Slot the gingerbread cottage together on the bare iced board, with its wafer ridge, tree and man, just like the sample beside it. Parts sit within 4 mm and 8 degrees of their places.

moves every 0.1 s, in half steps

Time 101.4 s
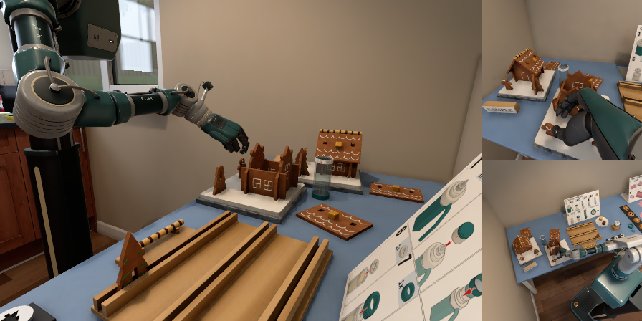C515 R499540457532579553586499449021t515529624i523565626m507565626r490540566l478539560e410508378

R501424509e524482493
R501450509e518488497
R499474506e509494499
Re503498498
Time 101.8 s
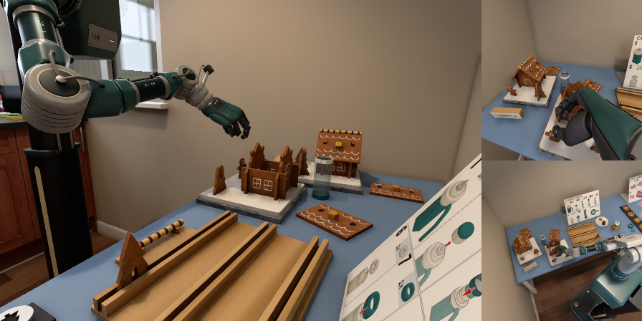C515 R499530458531579553586499450021t515529624i523565626m507565626r490540566l478539560e414505377

hold
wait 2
Rt500495501i500506501m499496497
Rt499483502i498519502m498485485
Rt500469501i498532501m499479468
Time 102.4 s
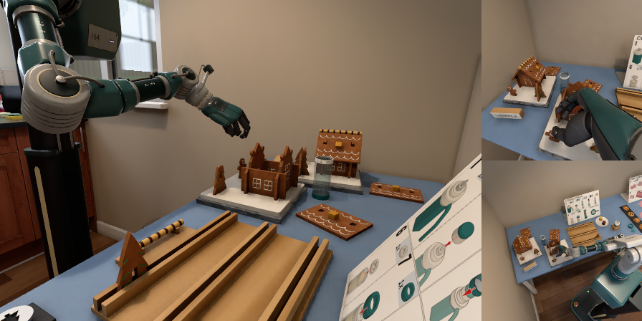C515 R499531458531579553586499450027t515524625i523572627m505559621r490540566l478539560e414506377

Rt501468499i495532498m501483456
Rt501474497i495522496m501493468
Ri494510497m501500482
Ri496504498m500501493
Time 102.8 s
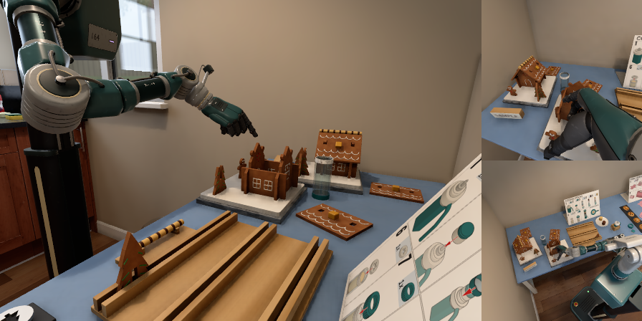C515 R499531458531579553586499450069t516490624i517604624m506543578r490540566l478539560e414506377

hold
hold
hold
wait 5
R491494477494502502500t499506502i500494502
